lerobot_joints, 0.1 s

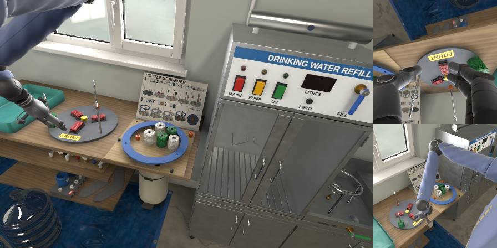R joints 95 8 -130 117 -73 -33 141, 635 -57 147, 42 -22 -88, 48 88 1, 62, tips 0 -43 177, 15 41 178, -15 41 178. Torso joints 901. Base. Camera -155 -596 760, 82 -8 -57, -1 -99 11
{"j1.pos": 94.8, "j2.pos": 7.7, "j3.pos": -130.3, "j4.pos": 117.3, "j5.pos": -73.4, "j6.pos": -32.8, "j7.pos": 140.6, "grip.pos": 41, "thumb_x.pos": 0.0, "thumb_y.pos": -43.1, "thumb_z.pos": 176.6, "index_x.pos": 15.2, "index_y.pos": 40.9, "index_z.pos": 177.8, "middle_x.pos": -15.2, "middle_y.pos": 41.2, "middle_z.pos": 178.1, "t1.pos": 901.1, "forward.pos": 0.0, "left.pos": 0.0, "turn_left.pos": 0.0}

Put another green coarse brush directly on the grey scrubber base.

{"j1.pos": 96.0, "j2.pos": 10.7, "j3.pos": -132.6, "j4.pos": 119.8, "j5.pos": -73.6, "j6.pos": -32.0, "j7.pos": 145.1, "grip.pos": 41, "thumb_x.pos": 0.0, "thumb_y.pos": -43.3, "thumb_z.pos": 176.6, "index_x.pos": 15.2, "index_y.pos": 41.3, "index_z.pos": 177.8, "middle_x.pos": -15.2, "middle_y.pos": 41.4, "middle_z.pos": 178.1, "t1.pos": 895.9, "forward.pos": 0.0, "left.pos": 0.0, "turn_left.pos": 0.0}
